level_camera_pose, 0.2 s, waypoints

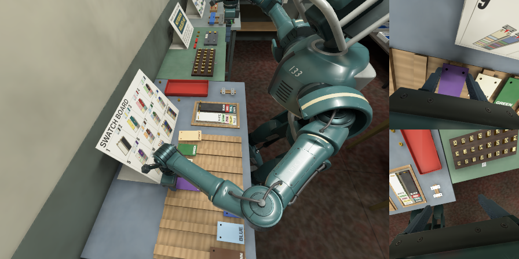R 149 427 950, 0 100 0, 13 0 99, 110. L -115 690 273, 1 100 0, 13 0 99, 57. Base. Camera 1515, -4 79 61, 100 5 0
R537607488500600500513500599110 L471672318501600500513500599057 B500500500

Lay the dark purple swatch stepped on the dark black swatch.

L471670318501600500513500599046
